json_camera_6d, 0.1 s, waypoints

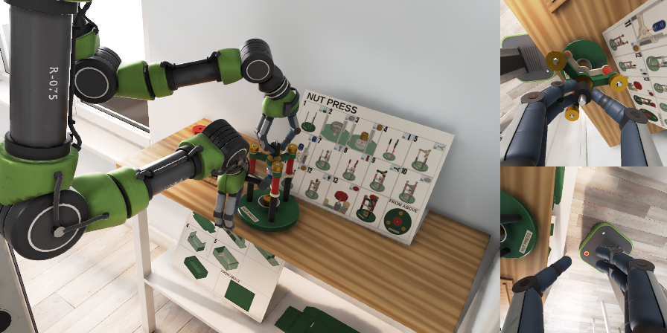R -45 112 1000, -7 84 54, -28 51 -81, 35, tips 0 -26 145, 12 25 146, -12 25 146. L 65 -52 1109, -6 83 55, 94 -13 31, 18, tips 0 18 145, 12 -17 147, -12 -17 146. Base. Camera 770, 7 -84 -55
{"right": {"position": [-0.045, 0.112, 1.000], "rotation": [0.957, 0.209, -0.200, -0.281, 0.507, -0.814], "gripper": 0.035, "thumb": [0.000, -0.026, 0.145], "index": [0.012, 0.025, 0.146], "middle": [-0.012, 0.025, 0.146]}, "left": {"position": [0.065, -0.052, 1.109], "rotation": [-0.334, -0.535, 0.776, 0.940, -0.133, 0.313], "gripper": 0.018, "thumb": [0.000, 0.018, 0.145], "index": [0.012, -0.017, 0.147], "middle": [-0.012, -0.017, 0.146]}, "base": [0.000, 0.000, 0.000]}

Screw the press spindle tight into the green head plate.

{"right": {"position": [-0.045, 0.111, 0.999], "rotation": [0.960, 0.200, -0.194, -0.272, 0.514, -0.813], "gripper": 0.035, "thumb": [0.000, -0.027, 0.145], "index": [0.012, 0.026, 0.146], "middle": [-0.012, 0.025, 0.146]}, "left": {"position": [0.063, -0.053, 1.110], "rotation": [-0.848, -0.336, 0.409, 0.525, -0.434, 0.732], "gripper": 0.021, "thumb": [0.000, 0.020, 0.145], "index": [0.012, -0.019, 0.146], "middle": [-0.012, -0.019, 0.146]}, "base": [0.000, 0.000, 0.000]}
